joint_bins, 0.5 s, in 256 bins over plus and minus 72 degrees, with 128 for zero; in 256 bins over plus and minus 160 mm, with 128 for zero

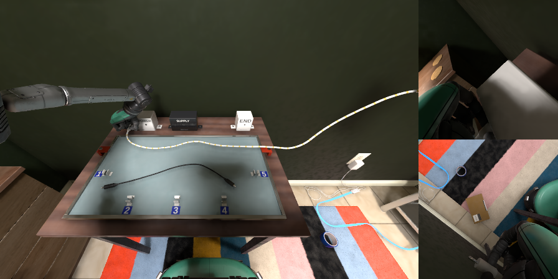R joints 131 75 -102 68 -87 98 -10, 536 -579 241, 74 3 -67, -67 -3 -74, 0, tips 18 35 106, 19 57 107, 6 45 63, -10 43 56, -22 41 51. L joints 110 32 -126 67 -107 87 -59, 626 354 11, -3 10 -100, -12 -99 -9, 1, tips 18 -35 106, 19 -56 107, 7 -45 62, -10 -43 56, -22 -42 51. Torso joints 191. Base. Head 0 35. Camera 169 0 430, 69 0 -72, 0 -100 0

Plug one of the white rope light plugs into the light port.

128 127 128 127 128 128 128 1 128 128 128 128 128 128 128 128 128 128 128 128 128 128 128 125 124 129 120 129 127 124 0 129 127 127 128 128 128 128 128 128 128 128 128 128 128 128 128 128 128 128 128 128
